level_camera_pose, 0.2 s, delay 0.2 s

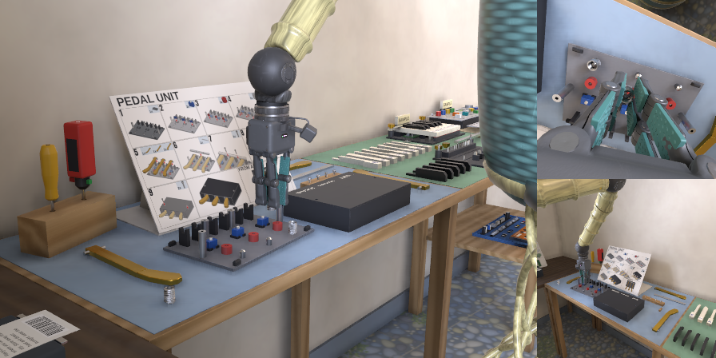R 7 334 1144, 0 100 0, -60 0 -80, 14. Camera 432, 0 26 97, 100 0 0
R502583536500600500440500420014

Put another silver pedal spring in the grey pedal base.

R500591531500600500441500419010
